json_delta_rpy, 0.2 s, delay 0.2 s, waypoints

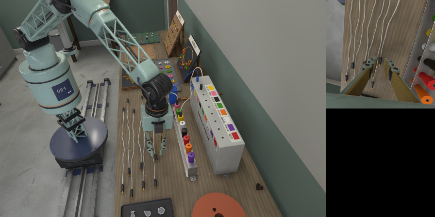R 983 -29 53, -5 -9 -99, 64 76 -10, 26. Camera 1434 -450 844, -51 55 -66, 77 63 -7

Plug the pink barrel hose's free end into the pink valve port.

{"arm": {"position": {"x": -1.9, "y": -3.3, "z": -25.3}}}
